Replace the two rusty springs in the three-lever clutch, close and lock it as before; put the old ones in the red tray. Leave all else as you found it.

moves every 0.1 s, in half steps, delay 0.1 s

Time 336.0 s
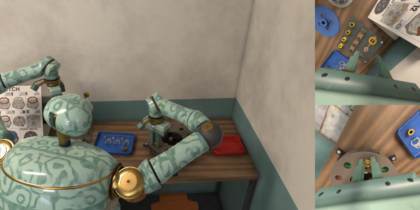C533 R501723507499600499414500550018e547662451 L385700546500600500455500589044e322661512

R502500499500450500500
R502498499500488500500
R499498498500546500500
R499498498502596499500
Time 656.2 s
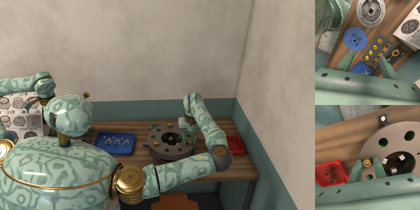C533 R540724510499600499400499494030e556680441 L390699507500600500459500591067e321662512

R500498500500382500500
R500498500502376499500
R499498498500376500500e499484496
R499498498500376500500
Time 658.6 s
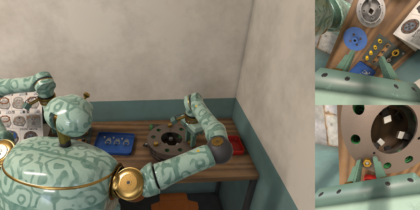C533 R540723510499600499445500584030e554669439 L390699507500600500459500591067e321663512

hold
hold
R500498500500504500470
R500498500500514500500
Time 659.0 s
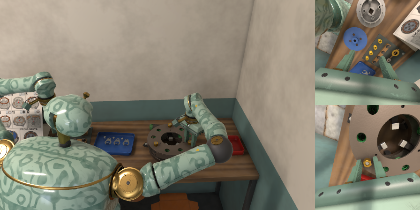C533 R540724509499600499435500576030e553667439 L390699507500600500459500591067e321662512

R500498500500552500500
R500498500500590500500
R500500500500610500500
R499500498500614500500
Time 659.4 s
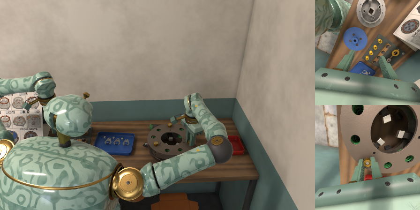C533 R540723509499600499465500594018e553668439 L391699507500600500459500591067e321662512

R499500498500614500500
R499500498498614501500
R497500499498614501500
R497500499500614500500e501504502
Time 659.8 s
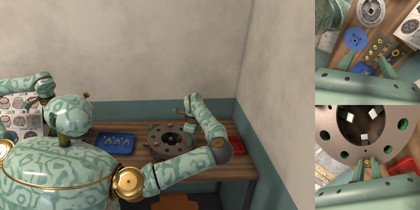C533 R540724509499600499545501590018e554670439 L390699507500600500459500591067e321662512

R497500499500614500500
R497500499500616500500
R497500499500616500500
R497500499501614502500
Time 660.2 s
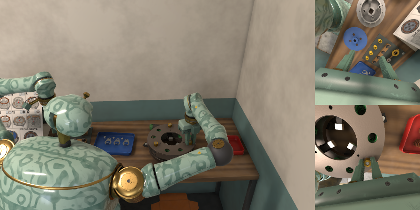C533 R540724510500600499596501528018e554672439 L391699507500600500459500591067e321662512

R497500499501614502500
R497500499501614502500e501506502
R497500499501614502500
R497500499501614502500
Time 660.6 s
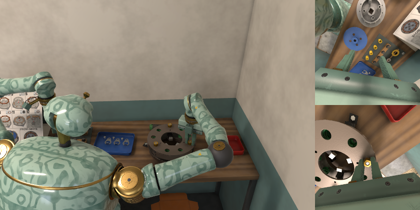C533 R540724510500600499585500448018e555674439 L391699507500600500459500591067e321662512

R497500499501614502500
R497500499501614502500
R497500499501614502500
R496500499501610502500
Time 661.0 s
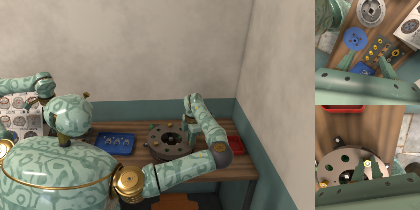C533 R540724509500600499509499400018e555676440 L391699507500600500459500591067e321662512

R496500499501586502500e501502502
R496500499501556502500
R496500499501526502500
hold
